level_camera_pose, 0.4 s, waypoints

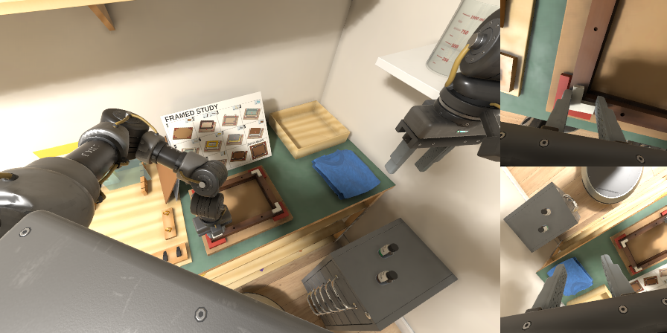R 296 306 243, 0 100 0, -100 0 -8, 50. L -118 711 268, -2 100 1, 90 1 45, 34. Base. Head 20 52. Camera 768, 0 79 62, 100 0 0
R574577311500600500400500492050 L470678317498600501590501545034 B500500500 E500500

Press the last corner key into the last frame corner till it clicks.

L471678317498600501590501545049
